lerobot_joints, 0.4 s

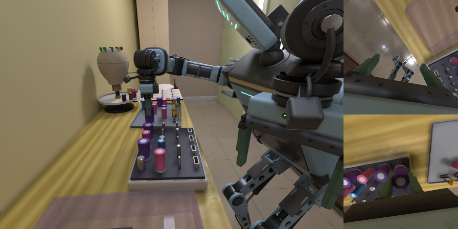R joints 134 38 -86 95 -81 100 -110, 539 -194 152, 1 0 -100, -21 -98 0, 39. L joints 19 125 31 119 126 -85 70, 404 331 219, 0 0 -100, 47 -88 0, 110. Torso joints 313. Base. Camera 619 498 414, -23 -90 -38, -97 26 -2
{"right_j1.pos": 134.2, "right_j2.pos": 38.2, "right_j3.pos": -85.9, "right_j4.pos": 95.3, "right_j5.pos": -80.6, "right_j6.pos": 100.0, "right_j7.pos": -109.8, "right_grip.pos": 36, "left_j1.pos": 18.7, "left_j2.pos": 125.2, "left_j3.pos": 31.4, "left_j4.pos": 118.6, "left_j5.pos": 125.8, "left_j6.pos": -84.6, "left_j7.pos": 69.5, "left_grip.pos": 100, "t1.pos": 312.9, "forward.pos": 0.0, "left.pos": 0.0, "turn_left.pos": 0.0}

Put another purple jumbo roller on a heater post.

{"right_j1.pos": 132.4, "right_j2.pos": 38.6, "right_j3.pos": -87.7, "right_j4.pos": 96.5, "right_j5.pos": -82.3, "right_j6.pos": 97.6, "right_j7.pos": -109.6, "right_grip.pos": 33, "left_j1.pos": 18.6, "left_j2.pos": 125.4, "left_j3.pos": 31.4, "left_j4.pos": 118.5, "left_j5.pos": 125.8, "left_j6.pos": -84.5, "left_j7.pos": 69.4, "left_grip.pos": 100, "t1.pos": 313.2, "forward.pos": 0.1, "left.pos": 0.1, "turn_left.pos": 0.0}
